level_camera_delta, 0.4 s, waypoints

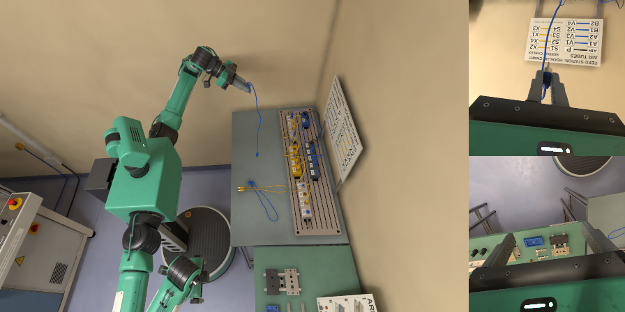R -229 925 98, 0 100 0, 0 0 100, 110. L -31 670 780, 77 60 -20, 25 -1 97, 14. Base. Camera 1298, -10 83 55, 99 12 0

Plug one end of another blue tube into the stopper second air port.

R500500500 L501500504500500500486 B500500500
